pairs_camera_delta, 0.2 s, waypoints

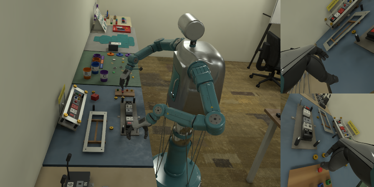R -125 -54 1971, -9 87 49, -62 34 -71, 12, tips 15 27 124, 16 66 126, 6 44 74. L -16 243 1409, -9 87 49, 99 5 10, 73, tips 15 -3 124, 21 -91 126, 4 -91 125. Base. Camera 1023, 9 -87 -49

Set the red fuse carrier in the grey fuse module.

R: position x=-12 y=+4 z=+28 rotation rx=-1.3 ry=+11.3 rz=+6.7 grip=+1 thumb thumb_x=+0 thumb_y=+0 thumb_z=+0 index index_x=+0 index_y=+0 index_z=+0 middle middle_x=+0 middle_y=+0 middle_z=+0 | L: position x=+0 y=+0 z=+0 rotation rx=-0.1 ry=-0.5 rz=-0.3 thumb thumb_x=+0 thumb_y=+0 thumb_z=+0 index index_x=+0 index_y=+0 index_z=+0 middle middle_x=+0 middle_y=+0 middle_z=+0 | base forward=+0 left=-1 turn_left=+0.0
